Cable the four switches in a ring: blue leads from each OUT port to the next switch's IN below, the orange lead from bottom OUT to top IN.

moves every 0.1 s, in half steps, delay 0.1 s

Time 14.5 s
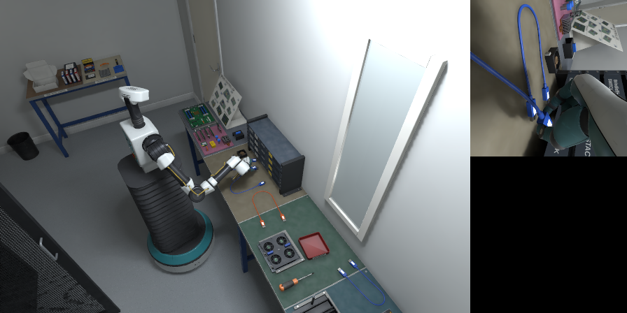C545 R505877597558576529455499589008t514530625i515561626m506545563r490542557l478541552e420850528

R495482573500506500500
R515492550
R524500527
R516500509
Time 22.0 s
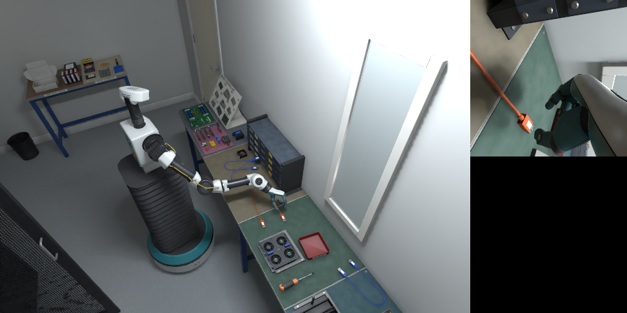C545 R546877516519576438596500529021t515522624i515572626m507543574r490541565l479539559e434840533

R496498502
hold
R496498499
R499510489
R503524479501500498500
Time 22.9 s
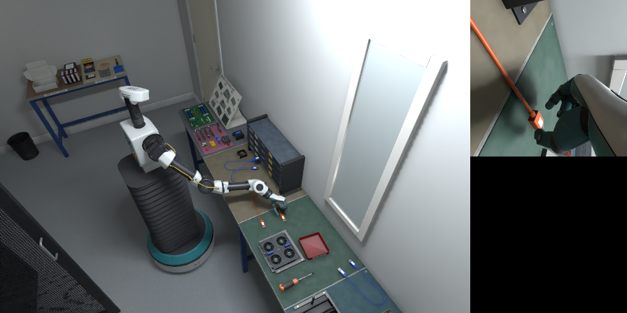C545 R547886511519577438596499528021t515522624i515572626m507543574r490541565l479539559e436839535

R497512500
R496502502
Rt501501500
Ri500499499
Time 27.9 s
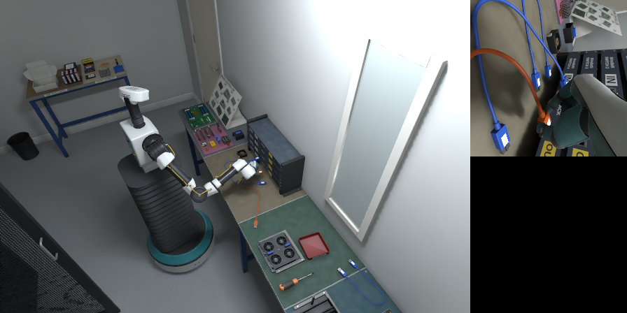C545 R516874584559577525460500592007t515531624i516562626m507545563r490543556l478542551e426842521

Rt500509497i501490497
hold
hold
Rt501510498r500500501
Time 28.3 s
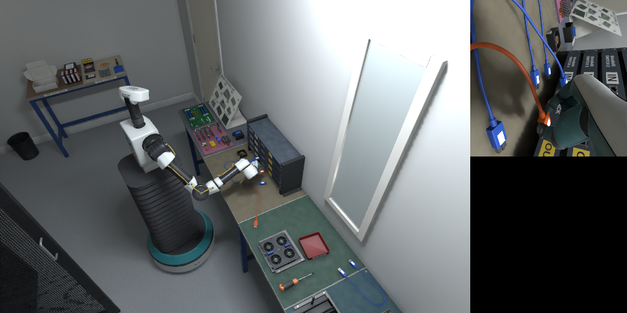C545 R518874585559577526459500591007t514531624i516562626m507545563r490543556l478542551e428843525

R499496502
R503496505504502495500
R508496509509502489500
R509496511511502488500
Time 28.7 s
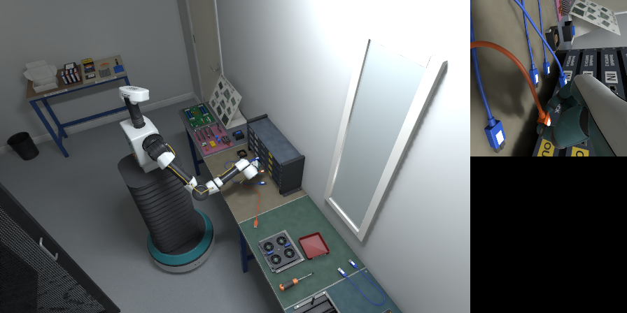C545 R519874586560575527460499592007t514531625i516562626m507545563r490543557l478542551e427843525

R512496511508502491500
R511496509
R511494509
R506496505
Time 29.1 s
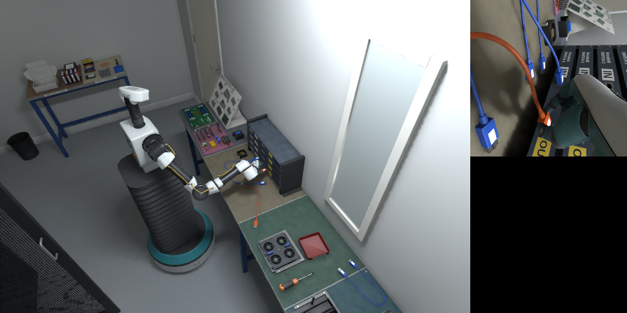C545 R522874588564570530461497592007t515531625i516562626m507545563r490543557l478542551e427843526

R503496503t501511497
Rt501513496i502488496r500500499
Rt501515496i502486496
Rt501517495i502484495
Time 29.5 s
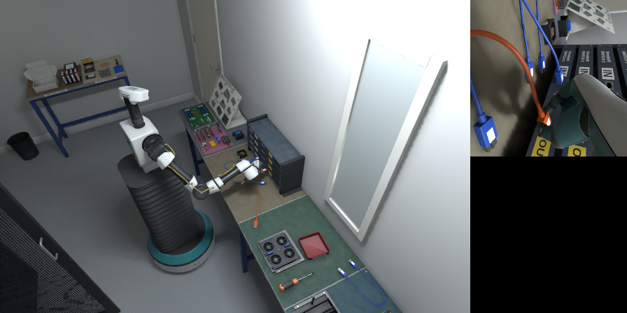C545 R522874588564570530460497592007t516531624i516562626m507545563r490543556l478542551e428843527

R507496504t502525490i504475490m500500501
R517496507t503533485i506466484
R525496511t503533485i507465483
R526494512m500500499
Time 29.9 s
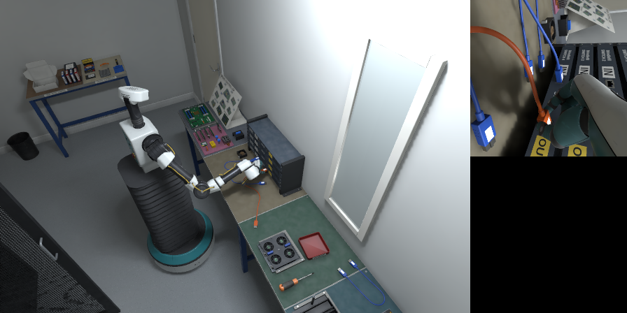C545 R523874589564571530460497592005t517533624i515562626m507545564r490542556l478542551e429843529

R528494511t502532485
hold
hold
R516498509
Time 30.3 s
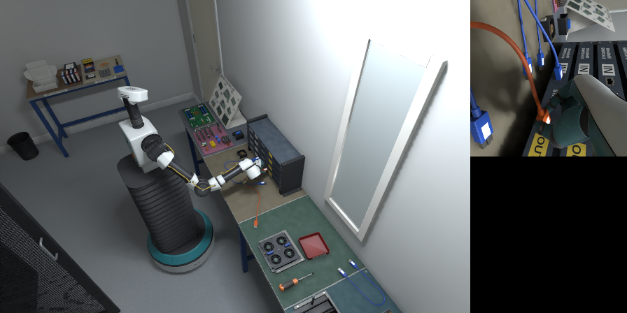C545 R525874589563571530460497592005t518533624i516562626m507545563r490542556l478542551e431842532

R510498506
R502498504
R497498503
R494498500
R494496500
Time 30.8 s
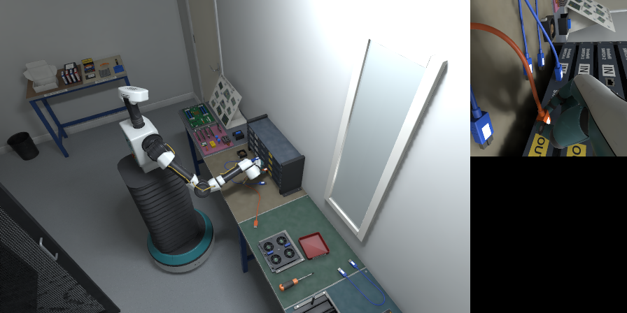C545 R525874589564571530460497592005t517533624i516562626m507545563r490542556l478542551e430843530

R496496502
R496496502t502526490i505472488r499501499
Rt502518494i504479493m500501499l500501499
Rt502516495i503482494
Rt502518494i503480493
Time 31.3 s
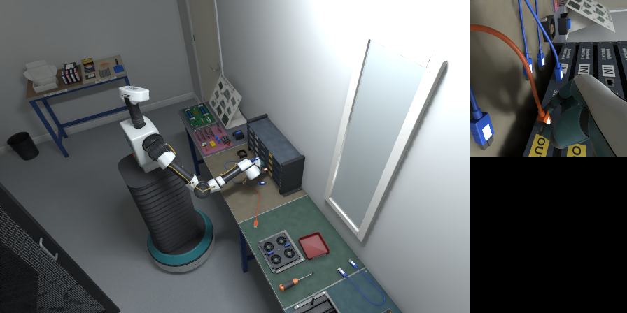C545 R524874589564570530460497592006t516532624i516562626m507545562r490543556l478542551e429843529

Rt502522492i503477491m500500501l501500501
Rt501511497i501488497
Rt499500500i499500500m500500499l499500500
Rt500498500i499502500m500500499l500500499
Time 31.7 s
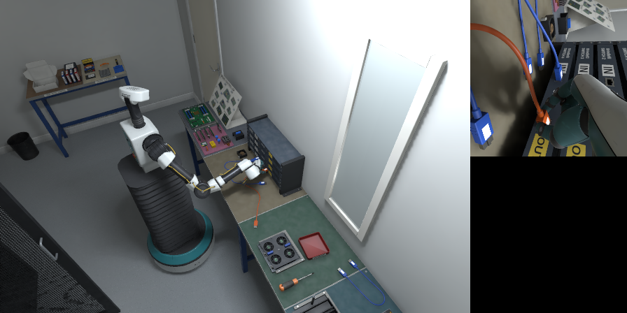C545 R524874589565570530461497592007t517532624i519562626m507545562r489543555l478542550e429843529

Rt500496500i499504500
Rt501491500i499510499m500499503r500499502l501499502
Rt500492500i498508499m500499506r500498506
Rt500496500i499504499m499500507r500499504l500499504
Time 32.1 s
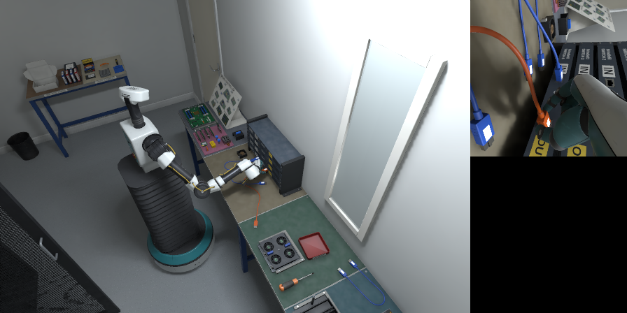C545 R524874589564570530461497592013t516528625i517565627m507545562r489543555l477542550e429843529

Rt499500500m499500506r500499506l501498506
Ri499499500m500500506r500499505
Rm500500502l500500503
Rm500500502r500500502l500500502
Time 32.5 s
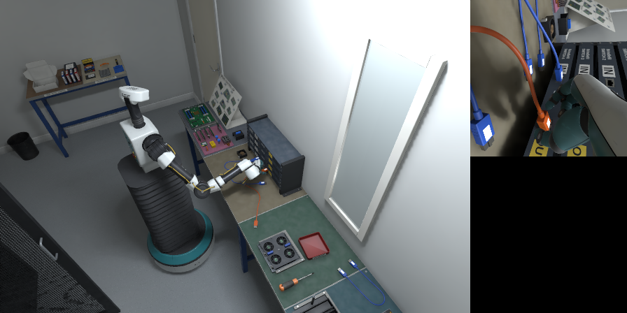C545 R524874589564570530460497592020t515522625i515572626m506544571r490541563l478540557e429843529

Rm500500502r500500502
Rl501499502
hold
Rm500499501
R497496500
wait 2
R487476494
R478460486
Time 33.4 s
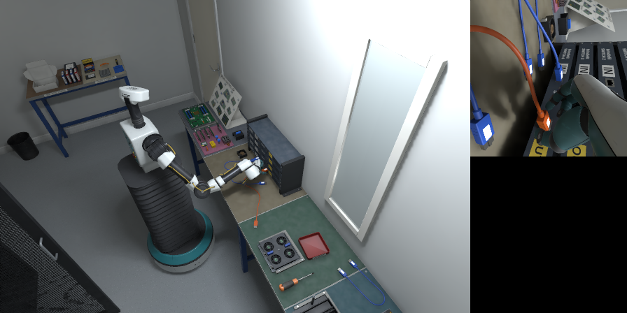C545 R524874589564570530461497592019t515523625i515571626m507543574r490541566l479539560e429843529

R479456463500508503500
R486468443501518508500t500501500i500499500
R494484425501524511500
R501502423501526511500
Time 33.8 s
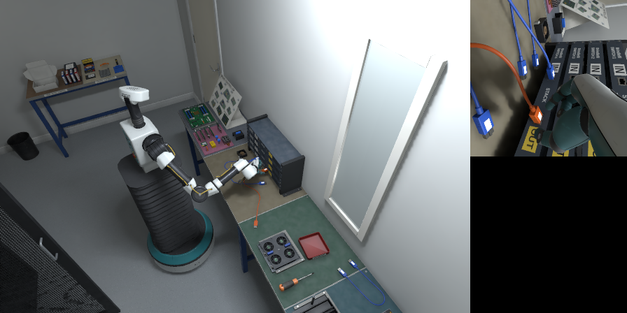C545 R521867583564571527465496593019t515523625i515571626m507543574r490541566l479539560e427839517

R498528442499524510500
R492548466499520507500
R491552486500516506500
R491544495499510504500
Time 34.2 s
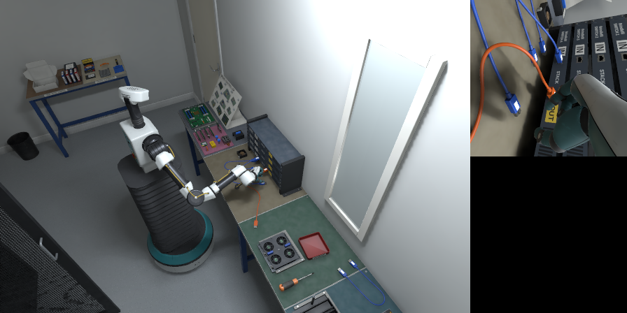C545 R520872568562577515484494598018t515523625i515570626m507543574r490541566l479539560e423835507

R493524499
R497506500
hold
hold
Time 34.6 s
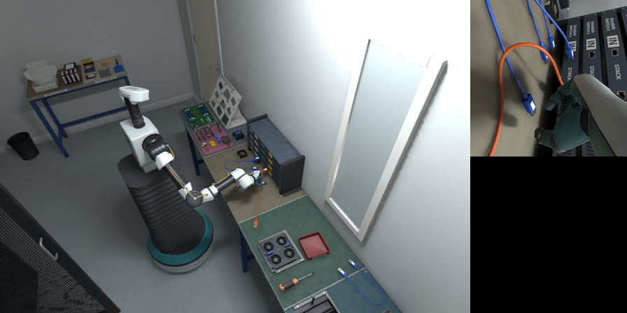C545 R519879567561578512488494599018t515524625i515570626m507543574r490541566l479539560e421838508

R499512510
R500526518
R496530526
R493524529499500502500
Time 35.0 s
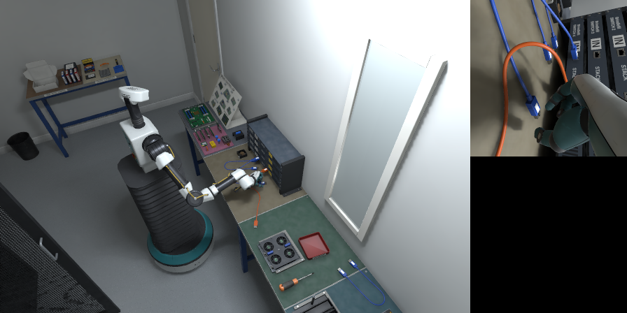C545 R520882568561578512488494599018t515524625i515570626m507543574r490541566l479539560e421840511

R490520526
R490514523
R492514515
R495518506
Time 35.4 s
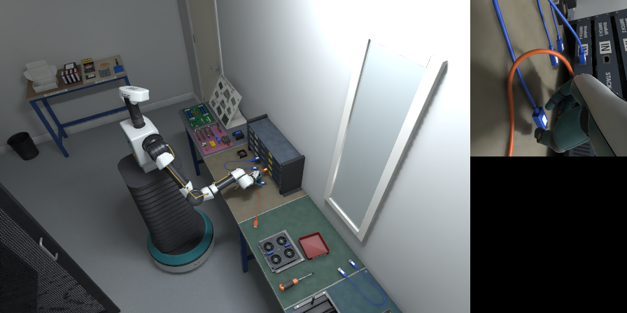C545 R518888574561579512488494599018t515524625i515570626m507543574r490541566l479539560e419845517

R496512502
hold
Rt501506500i500493500
hold
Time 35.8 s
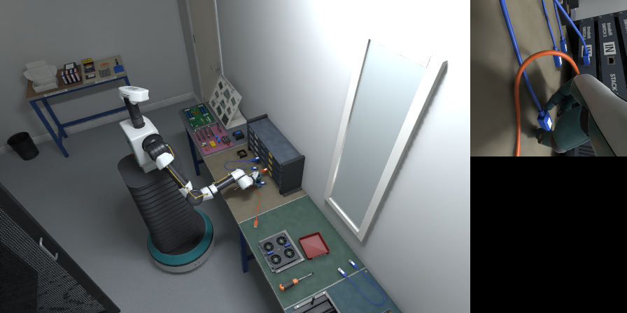C545 R518890574561578512488494599018t513524625i515570626m507543574r490541566l479539560e419846519

Rt502507500i501493500
Rt502507500i501493500
Rt502507499i501493499
Rt502508499i500498499
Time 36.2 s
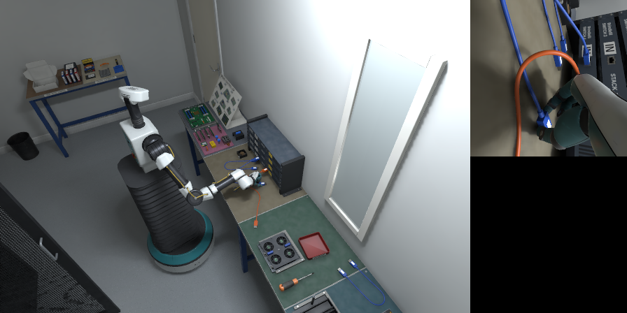C545 R518890574561579511488495599010t513527625i516563626m507543574r490541566l479539560e419846519

Rt503510498i501491498r500500499l500500499
Rt503516495i502485495m500500497r500500497l501500497
Rt504521493i503480493
Ri503480493m500500497r500500497l501501497
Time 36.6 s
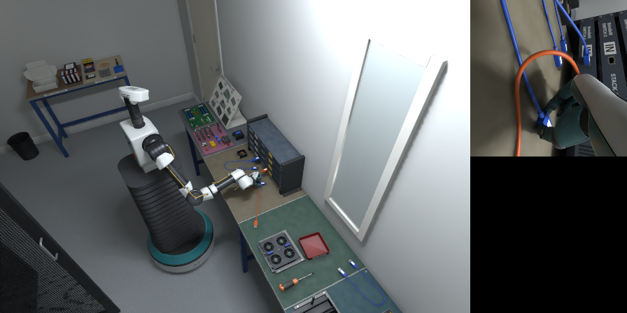C545 R518890574561579512488495599007t513529625i515560626m507543572r490541564l479539558e419846519

Rm500500497r500500497l501501497
Rm500500497
Rm500500497r500500497l500500498
hold
Rm500500497r500501497l500500498
R501490496
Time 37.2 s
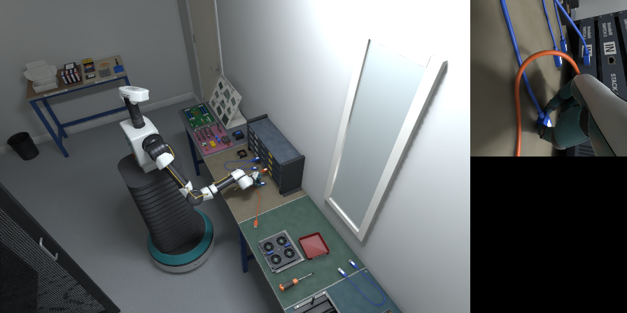C545 R518890574561579512488494599007t513530625i515560626m507544568r490540560l479540554e419846519

R506474484m500500497r500501498l500501498
R512454474t503518495i503483494m500500497r500501498
R512438468t503513497i502488496m500501498
R502428470t503511498i502490497r500501499l500501499
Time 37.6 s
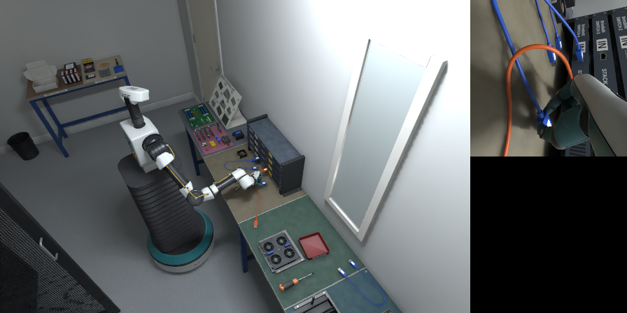C545 R520884570561579512488494599007t513530625i515560626m507544564r490542557l478541551e420843515

R486426477500498500500l500501500
R472428489498490499500t502512497
R465434506496478499500t501512497
R471446527496468499500t501513497i501489497
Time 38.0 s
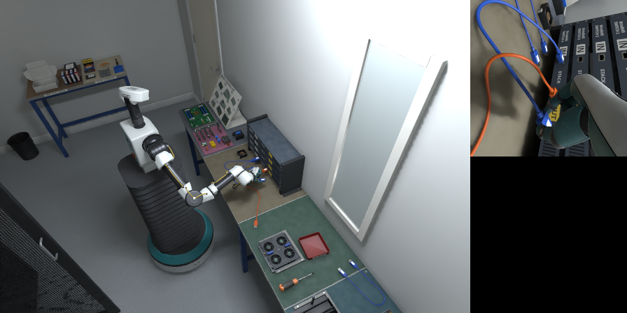C545 R517869566560578514483495598008t514529625i516560626m507545563r490542556l478542551e422832503

R483456552496462499500
R496468571497464500500t501511497i501489497
R503472575494466500500t502511497
R512480562494474500500
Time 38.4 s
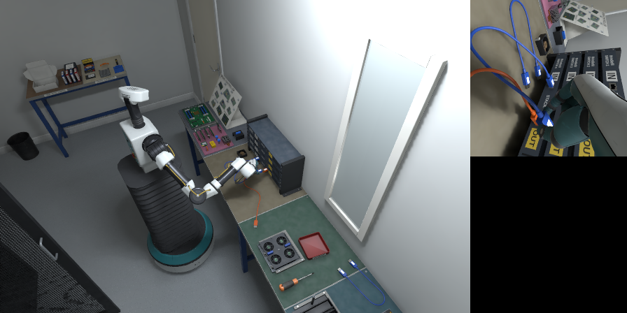C545 R514861578556579527458498591008t513529625i515561626m507545563r490542556l478542551e427832509

R521492540497486500500t502512497i502488496
R518500522t502511497i502489496
R508500507
R500496500
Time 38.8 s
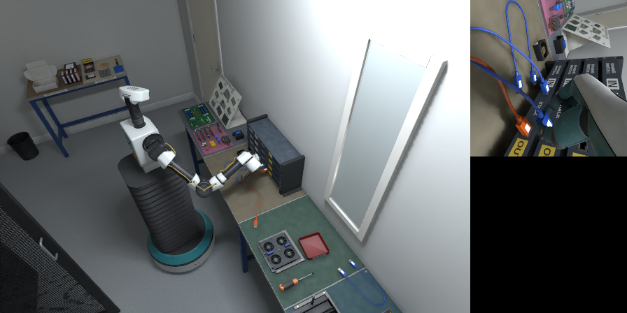C545 R518860586553579531450500587008t514529625i516560626m507545563r490542556l478542551e434836525

Ri501490497
hold
R503496505502500501500
R512498511503500505500
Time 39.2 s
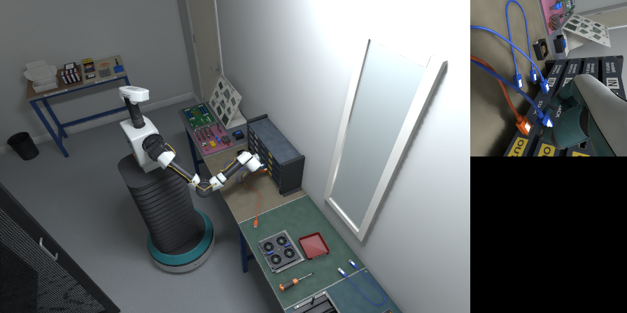C545 R518860586553579530450500587008t514529625i515560626m507545563r490542556l478542551e434837526

R515498513502500507500
R514496512
R509494508
R507492504
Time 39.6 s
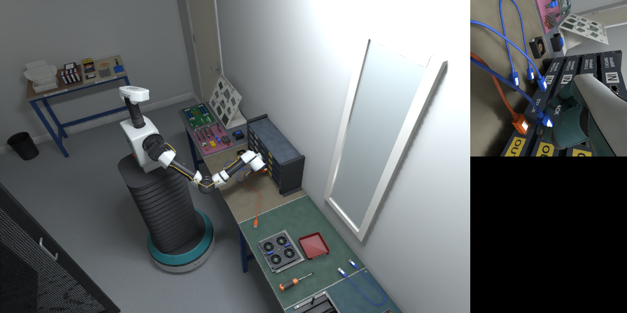C545 R521860588550581532450497587008t514529625i515560626m507545563r490542556l478542551e437836531

R505492504
R503494503t501513497i502488497
Rt501515496i502486496
Rt501516496i503484495
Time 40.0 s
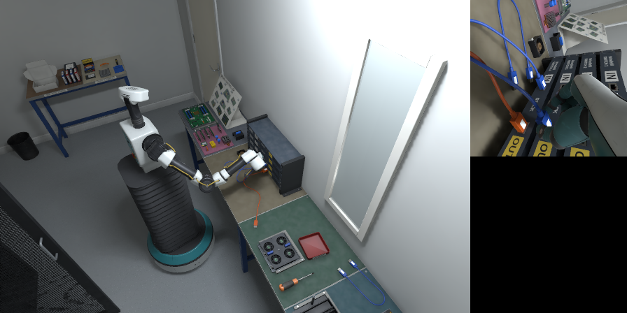C545 R522860588550581531450497587008t515530625i516561626m507545563r490542556l478542551e438835533

Rt501517495i503482494
R507496504t502526490i505473488
R515496508t503535485i506466482
R523494510i507465482
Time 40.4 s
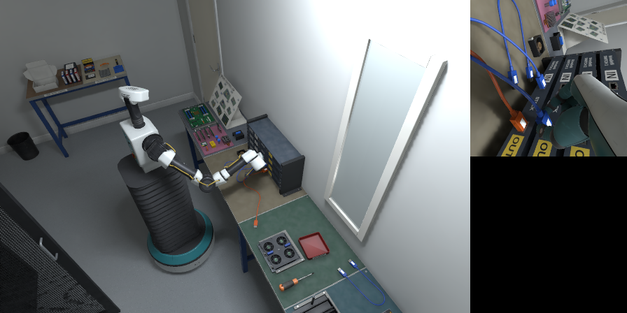C545 R523860589550581531450497587007t515530625i515560626m507545563r490542556l478542551e438835534

R528494511t503535485
R526494512i507466482
hold
Rt501535484m500501499r500501499
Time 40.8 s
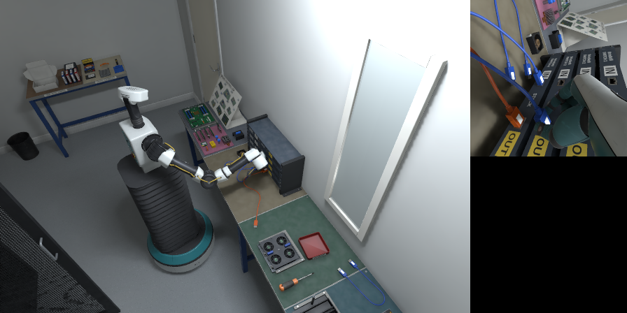C545 R526859590549581532450497586006t519531625i516560626m507545563r490542556l478542551e441833539

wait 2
R507498504
R500498503
R494498500
R490498499
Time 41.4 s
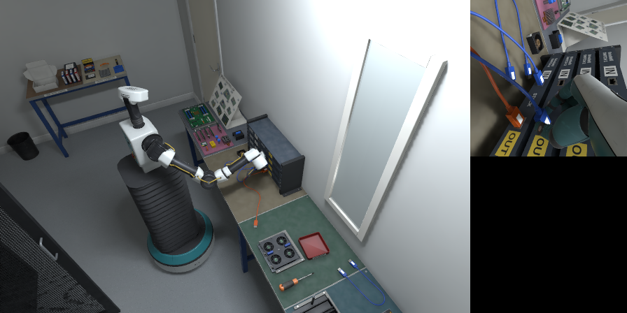C545 R525859589550581531450497586006t519531625i516560626m507546563r490543556l478542551e441833538

hold
Rt501528489i505472488l500500499
Rt501529488i505472487
Rt502532486i506469484
